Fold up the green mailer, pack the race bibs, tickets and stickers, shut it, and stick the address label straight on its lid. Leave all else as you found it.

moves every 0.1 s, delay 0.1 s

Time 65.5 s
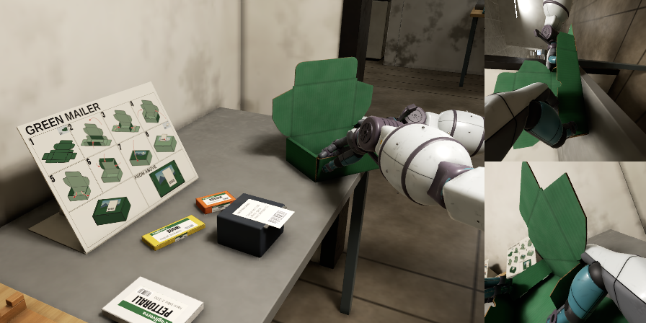C525 R585641590440544433420477555101t527496653i530618655m505618654e747641588 L558634540431563537457506410010t537452650i525417654m506426653e609589389

Lt486499500
L492527496i505511499
Rt468515497 Lt487499500
hold
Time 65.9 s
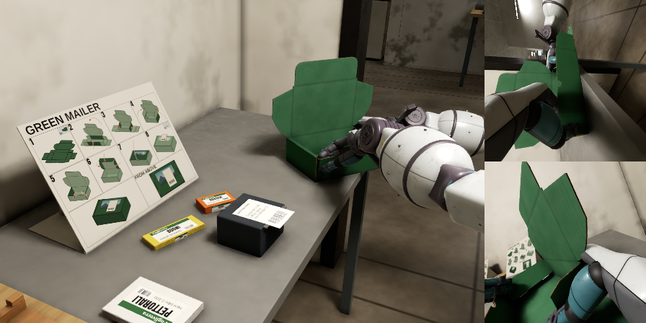C525 R585641590440544433420477556101t526496653i529618655m505618654e747641588 L558634539431562537457506410012t536453650i524416654m506426653e609589389

Ri501494500
Li505512498
hold
Rt468515497 L493528496
Rt468516497 L493529496
Ri501494501
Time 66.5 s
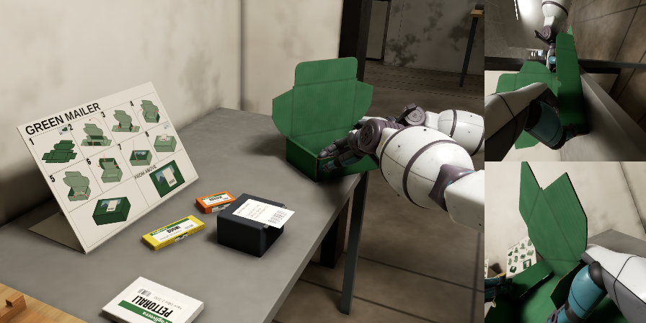C525 R585641590441544432420477555101t526496653i530618654m505618654e747641588 L558634539431562538457506410013t535454650i524416654m506426653e609589389

Rt469516496
hold
hold
hold
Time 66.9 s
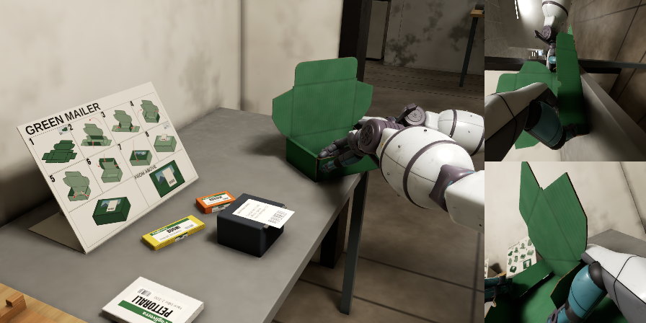C525 R585641590441544432420477555101t526497653i530618654m505618654e747641588 L558634539431562538457507410013t535454650i524416654m506426653e609590389

Ri501493502
L493530496
Rt469516497 L493531496
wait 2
L493532496
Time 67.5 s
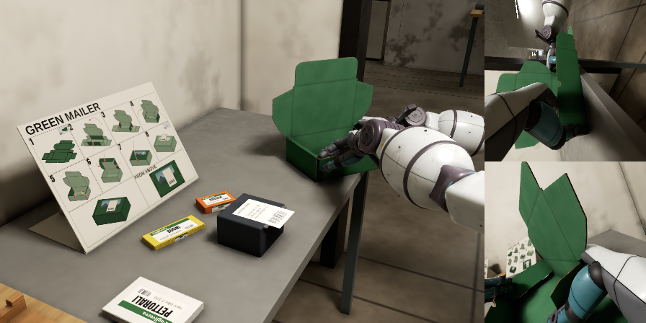C525 R585641590440544433420477556101t526497653i530618655m505618654e747641588 L558634539431562538457507410013t535454650i524416654m506426653e609590389

hold
Ri501493500
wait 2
L493532496495505509500
L493534495494506510500
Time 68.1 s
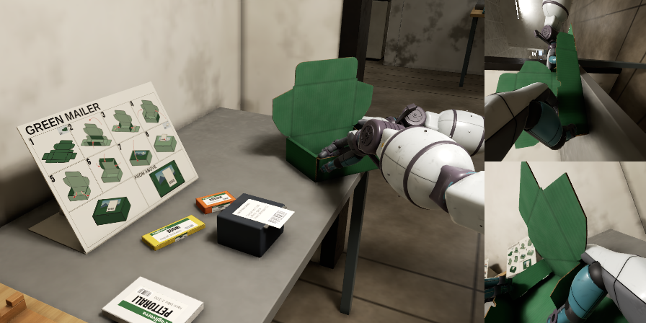C525 R585641590441544432420477555101t526497653i530618654m505618654e747641588 L558634539431562538457507410013t535454650i524416654m506426653e609590389

L493535494493507511500
L493537493493507512500
Ri501493501 L493538493493507512500t487503502i506509500m500498501
L493539493492507513500
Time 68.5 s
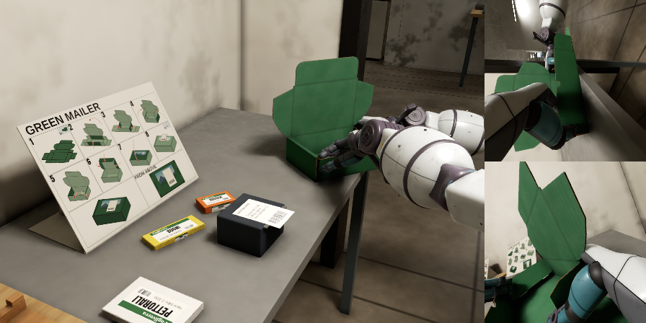C525 R585640590441544432420477555100t526497653i531618654m505618654e747641588 L558634539430560539454504411015t535455651i523414654m506426653e609588389

L493540493
Ri500493502
L493541493493505511500
R493517499i499492502
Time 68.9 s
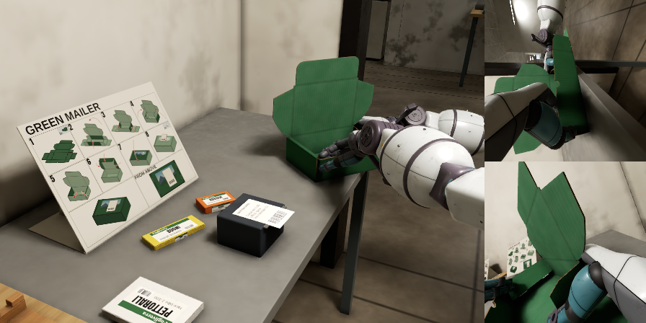C525 R585640590441544432420477555100t526498653i531619655m505618654e747641588 L558634539430559540453504412018t532457652i522413655m505424653e608587388

R494507502500500499500i499492501 L493507502500500499500
hold
Rt471513496
Rt475511496
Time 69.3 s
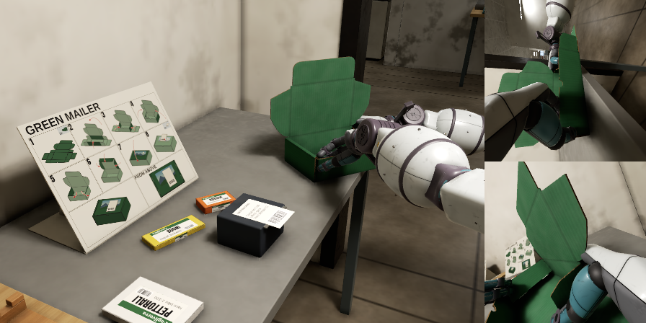C525 R583640590442543431420481557097t520500653i529617655m505618654e746641589 L557633540433563539456508410019t532459653i527416655m506423654e608588388

Rt476511497 Lt491497499m500501500
Rt478509497 Lt492497499i501508499
Rt479508497 L497508501495504500500t496498500i501503500
Rt480508497i501493500 L496503503491505494500t499500500i500499500m500499500
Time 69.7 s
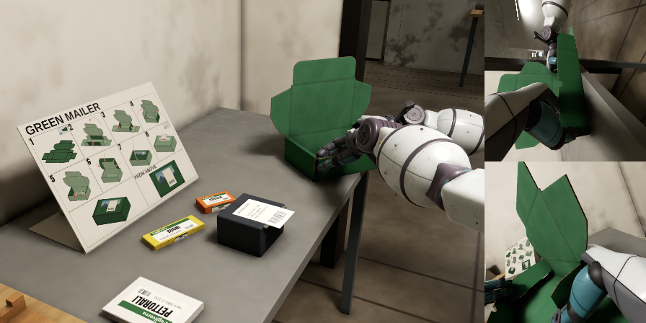C525 R584640590441543432420481557097t519501654i529618655m505618654e746641588 L557633540433563538456506411019t532459653i526416655m506424654e608587389

R499509501t481507497 L495501502489505490500t500501500
Rt481506497 L493502500488505487500t499501500i500499500m500498500
Rt482506498i502494501 L492503499488504485500t499502500i500499500m500498500
Rt482506498 L492504499487503483500t499503500i500497500m500498500
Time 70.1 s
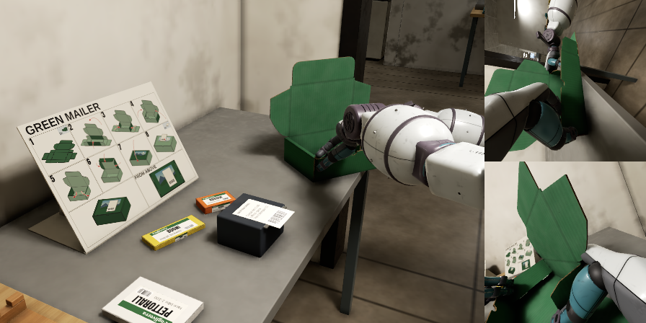C525 R584640590441543432420481557097t520500653i529617654m505618654e746641588 L556633540447579531451501413022t532460653i527415655m506421654e601576396

Rt483505498 L491505500487502483500t498507500i500494499m500494500
Rt484504498 L490506501487502483500t494511501i502493500m500489501
Ri502494501 L489507502488501485500t492513500i502491499m501485501
Rt484503498 L489507503490501487500t492514500i502491500m501483501
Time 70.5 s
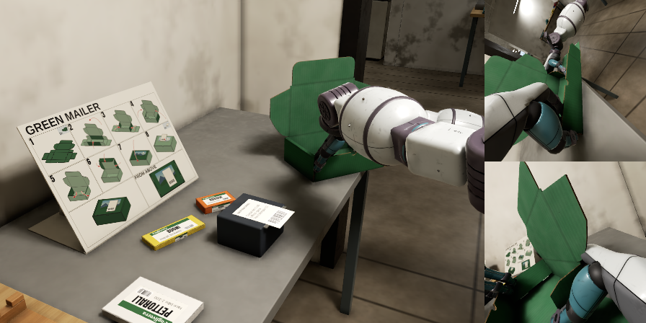C525 R584640591441543432420480557097t521500653i530617654m505618654e746641588 L554633539467592519448499414042t527471654i528407655m506409654e598573407

Rt484503498 L489506508494502492500t495513500i501490500m501483500
Rt484502498i501495501 L489504513499505498500t497512500i501489500m500484499
Rt485502498 L489504518503508503500i501493500m500489499
L489504521505510505500t499505500i501498500
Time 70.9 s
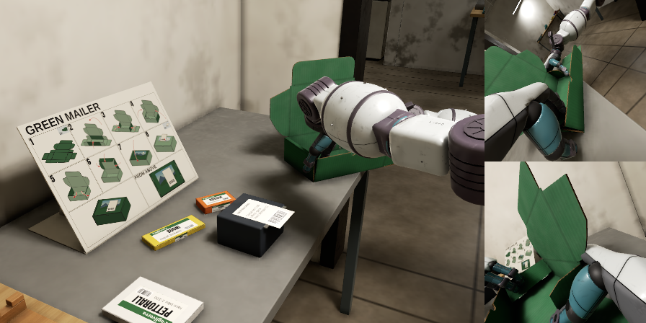C525 R583640591441543432420480557098t522499653i530617655m505618654e746641588 L551634543474595518443500418071t522484653i529396655m507390654e596573414

Rt485502499i501496501 L490504522505510506500m499504501e500506520
Rt485501499 L491503521505509505500m499508501e500504519
L494503515503506504500m499509501
Rt485500498
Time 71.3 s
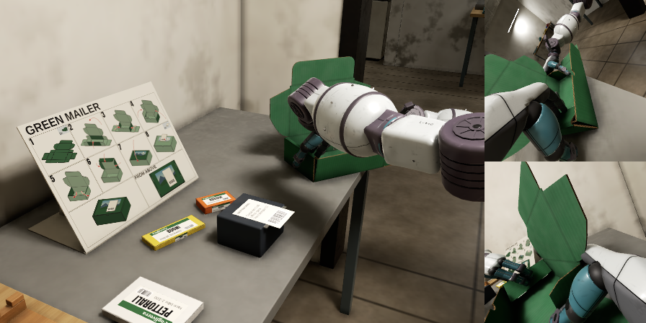C525 R584640591441543432420480557098t522500654i530617655m505618654e747641588 L547635552470591529432501427073t522487653i530395655m506394654e596576424

Rt486500498
Rt486499498i501497500 L499502500
hold
Rt486498498i500497500 Li499501500
hold
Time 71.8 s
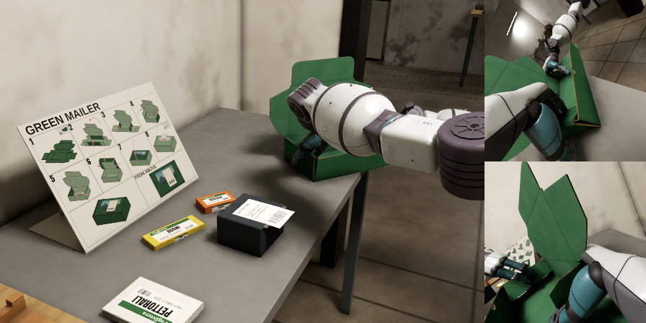C525 R584640591441543432420479556098t523499654i530617655m505618654e747641588 L547635552470591529432501427072t522488653i530395655m505396654e596576424

L500502500m501501500
Rt486497498
Li500501500
hold
Rt486496498i501498501 Lm500501500
L499502504502502500500t500498500
L498503513506507502500t500496500i501500500m499500500
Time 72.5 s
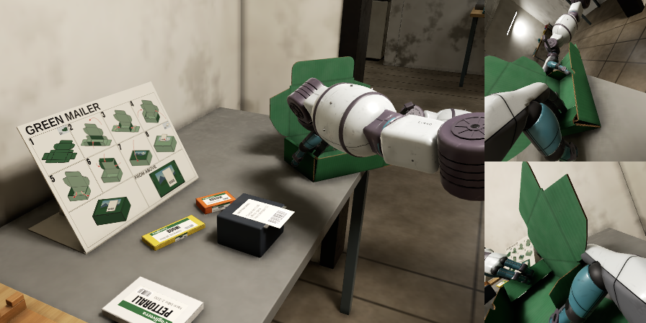C525 R583640591441543432420479556098t523499654i530618655m505618654e746641588 L547635552470591529432501427071t522487653i529395655m506397654e596577424

Rt487495497 L496505521509513505500t500496500
Ri500498500 L495507522511519509500t500496500m500499500
L494508519511520510500t500496500
Rt486495498 L494509514509516508500
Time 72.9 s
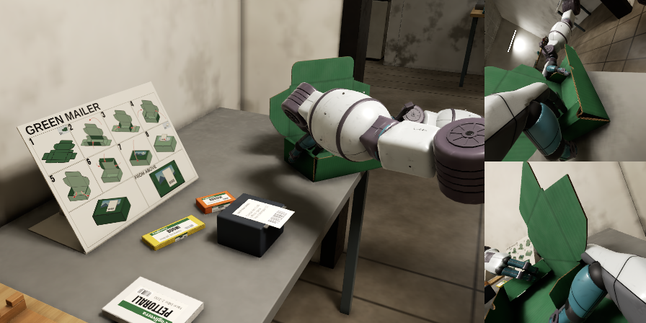C525 R583641591441543432420479556099t523499653i530618655m505618654e747641588 L546636560470583548418504443067t522483653i530395655m506396654e599584432

Rt486495498i500498500 L494508512506511506500t500496500
L494509512505508505500
Rt486494497 L495508511504507504500t500497500
L496507508t499497500
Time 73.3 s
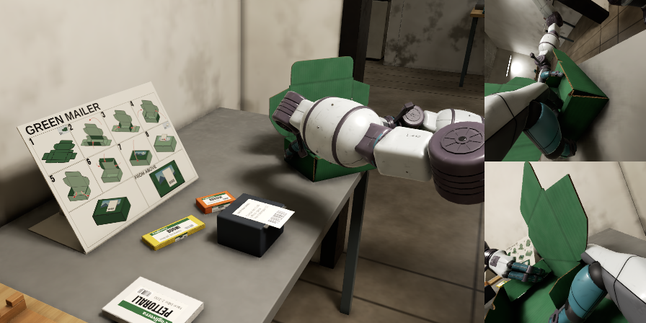C525 R583641591441543432420479556099t523499653i530618655m505618654e746641588 L544639566473575560410502457064t522479653i530395655m506396654e600587440

L496505506
L497505504t500497500
L497505503t500497500
Rt485495498 L497504502e499497502
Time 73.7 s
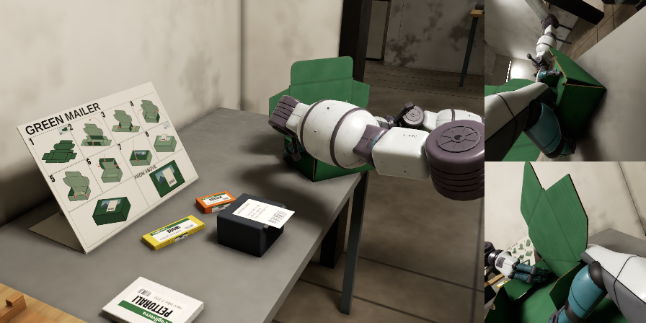C525 R583641591441543432420479556099t523498653i530618655m505618654e746641588 L542641568473574561409501459061t521476654i530394654m506396654e601587443

L498504501t500498500
Rt485496498 L498503500t500497500
L498503500i499501500
L497502500
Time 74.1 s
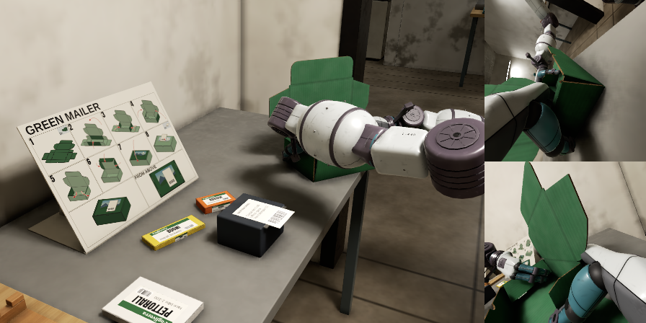C525 R583641591441543432420479556099t523499654i530618655m505618654e746641588 L542642568473574561409501459058t522474654i530394654m506396654e600586443

Rt485495497 L497502499t500497500
L496502499i500501500
Rt484495497 L496501499i500501500
Ri501499500 L496501499t500497500i500501500
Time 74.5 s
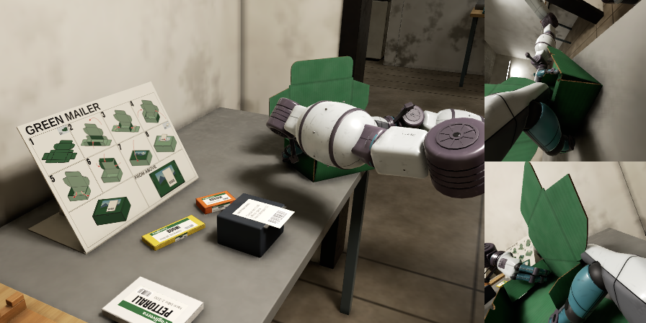C525 R583641591441543432420479556099t523499653i530618655m505618654e746641588 L541642568473574561409501459056t522471654i530392654m506396654e600586444

L496501499i500501500
L496501499
Lt500498500i500502500
Lt499498500i499502500
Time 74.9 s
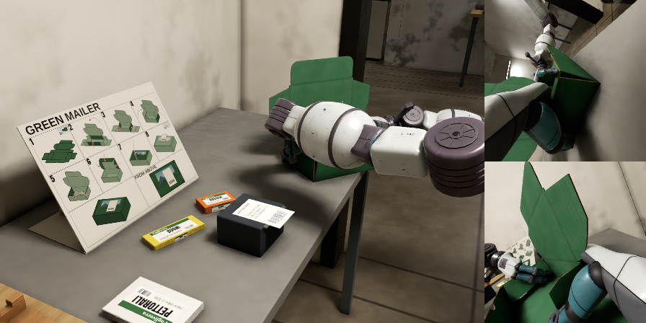C525 R583641591441543432420479556099t523499653i530618654m505618654e746641588 L540642567473574561409501459055t522468654i531390654m506396654e600586444

Ri500498501 Lt499498500
Lt500498500
Lt500498500
Rt483495497i500498500 Lt500498500
Lt500498500
hold
Lt500498500
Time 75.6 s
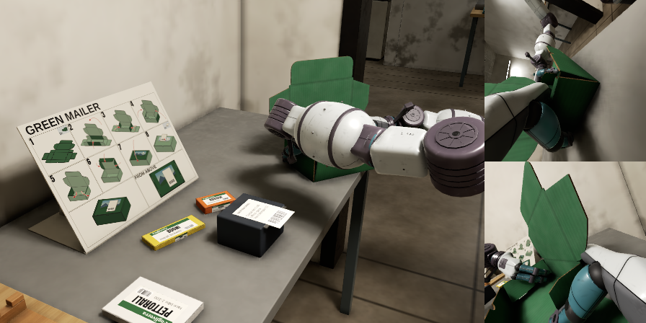C525 R583640591441543432420479556099t523499653i530618655m505618654e746641588 L540642567473574561409500459050t522463654i530389654m506396654e600586444

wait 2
Lt500498500
hold
Lt500498500
Lt500498500
hold
Lt499498500
Rt483495497 Lt500492497i500509500m500504499
Lt502479492i499519500m500509499
Lt504468486i499527499m500513498
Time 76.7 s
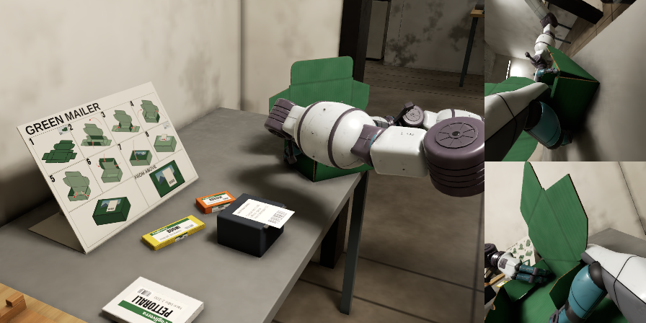C525 R583640591441543432420479556099t523499653i530618655m505618654e746641588 L540642567473574561409500459044t521458653i530391654m506398654e600586444

Rt483495497 Lt504469486i499524498
Lt504471487i500517497m500509498
Rt483500498i500501500 Lt503475489i500513497m500507499
Rt483502498 Lt502477490m500506499
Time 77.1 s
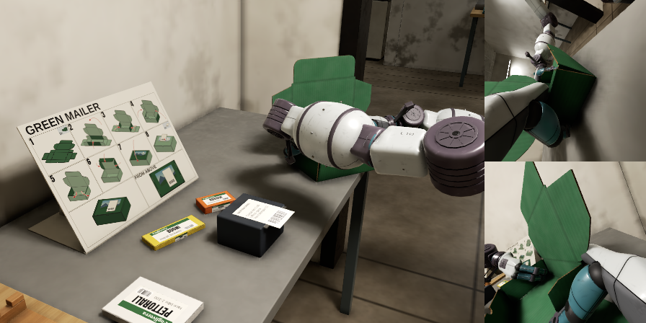C525 R584640591442543431420480556104t522492652i530617655m505618654e747641589 L539642567473574561409501458014t523444648i529410654m506411652e600586445

Rt484504498 Lt502477490i500514497m500505499
Rt484505499i500501500 Lt502477490m500506499
Rt484506499 L503501502i500515497m500507499
Rt484507499 Lt503476489
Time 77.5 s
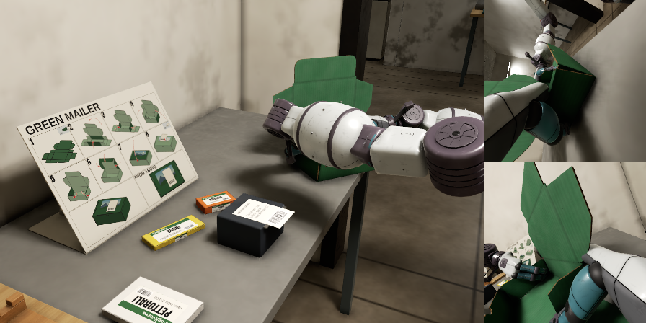C525 R584640591442543431419480556105t522493652i530618655m505618654e747641589 L539642567472574561409501458012t522443649i529410654m506412653e600586444

Rt484508499 Li500516496m500508498
Rt484508499
Rt484509500 Lt502476489
Rt484510500 Lt502475489i500513497m501507498
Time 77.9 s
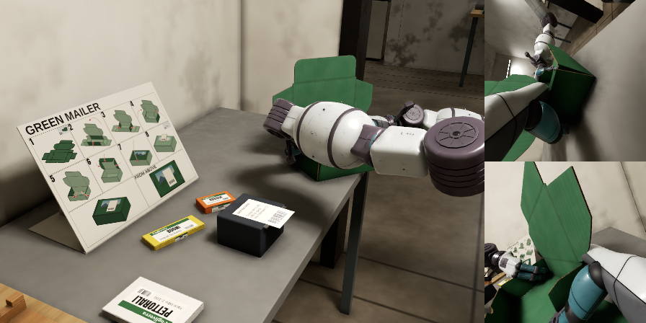C525 R584640591442544431419480555104t522493652i530618655m505618654e747640589 L538642566472574561409500458006t522441649i529415653m506415652e600586444

Rt484511500 Lm501507498
hold
Rt484512500 Lt503475488i500512497m500508498
Lt503478490i500511497m500507498
